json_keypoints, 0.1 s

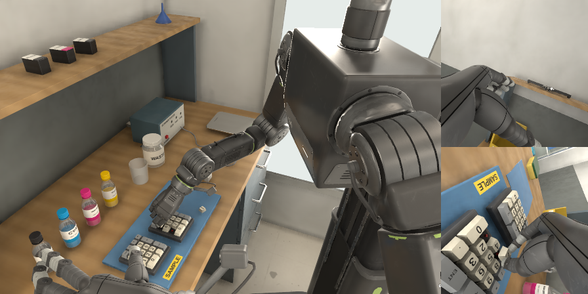R 437 -98 59, 44 -22 -87, 44 90 0, 4, tips 13 28 105, 14 51 106, 6 37 60, -8 34 53, -18 33 48. L 446 283 423, 51 -82 -26, -82 -38 -42, 81, tips 13 10 103, 18 -89 104, 3 -89 105, -11 -90 102, -24 -88 86. Base. Camera 323 513 732, -7 -82 -57, -100 6 3
{"right": {"points": [384.8, -72.2, 163.3, 432.2, -108.8, 58.7, 442.5, -87.6, 58.6], "thumb": [13.1, 28.1, 104.9], "index": [13.6, 51.3, 105.8], "middle": [5.7, 37.1, 59.7], "ring": [-8.0, 33.6, 52.9], "little": [-17.9, 32.9, 47.9]}, "left": {"points": [384.3, 381.3, 455.0, 404.5, 264.2, 401.9, 487.2, 302.4, 444.5], "thumb": [12.6, 10.3, 103.3], "index": [17.8, -89.0, 104.3], "middle": [3.3, -89.5, 105.3], "ring": [-10.6, -90.1, 102.1], "little": [-23.6, -87.9, 85.8]}, "base": [0.0, 0.0, 0.000]}

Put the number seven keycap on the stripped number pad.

{"right": {"points": [384.9, -72.2, 162.3, 433.3, -107.2, 57.7, 442.1, -89.3, 57.7], "thumb": [13.5, 31.4, 104.2], "index": [13.2, 48.2, 105.1], "middle": [5.7, 37.1, 59.6], "ring": [-8.1, 33.7, 52.8], "little": [-17.7, 32.9, 47.7]}, "left": {"points": [384.3, 381.4, 454.9, 404.5, 264.3, 401.9, 487.2, 302.5, 444.5]}, "base": [0.1, -0.1, 0.000]}
